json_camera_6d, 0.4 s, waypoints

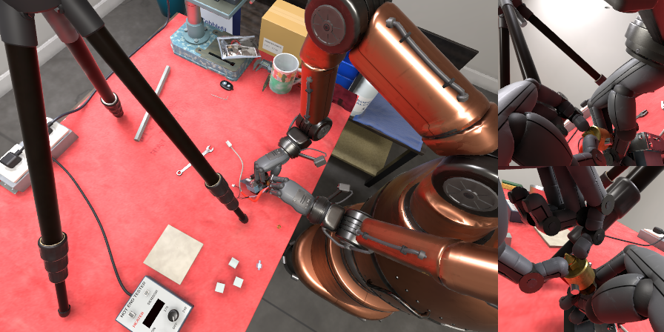R 39 62 690, -17 87 47, -93 2 -37, 0, tips 12 46 100, 17 32 101, 4 28 97, -8 37 47. L 60 45 646, -56 -12 82, 66 53 53, 3, tips 15 -26 91, 16 -45 91, 5 -37 53, -9 -35 48. Camera 1466, 6 -41 -91
{"right": {"position": [0.039, 0.062, 0.690], "rotation": [0.333, 0.496, -0.802, -0.927, 0.017, -0.375], "gripper": 0.000, "thumb": [0.012, 0.046, 0.100], "index": [0.017, 0.032, 0.101], "middle": [0.004, 0.028, 0.097], "ring": [-0.008, 0.037, 0.047]}, "left": {"position": [0.060, 0.045, 0.646], "rotation": [0.502, -0.838, 0.213, 0.663, 0.532, 0.527], "gripper": 0.003, "thumb": [0.015, -0.026, 0.091], "index": [0.016, -0.045, 0.091], "middle": [0.005, -0.037, 0.053], "ring": [-0.009, -0.035, 0.048]}}

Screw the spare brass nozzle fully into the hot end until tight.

{"right": {"position": [0.040, 0.061, 0.690], "rotation": [0.335, 0.492, -0.804, -0.926, 0.017, -0.376], "gripper": 0.000, "thumb": [0.017, 0.065, 0.089], "index": [0.009, 0.015, 0.088], "middle": [0.003, 0.025, 0.095], "ring": [-0.008, 0.036, 0.047]}, "left": {"position": [0.058, 0.043, 0.644], "rotation": [0.768, -0.423, 0.480, 0.290, 0.899, 0.329], "gripper": 0.000, "thumb": [0.016, -0.039, 0.085], "index": [0.018, -0.035, 0.085], "middle": [0.005, -0.037, 0.053], "ring": [-0.009, -0.036, 0.047]}}
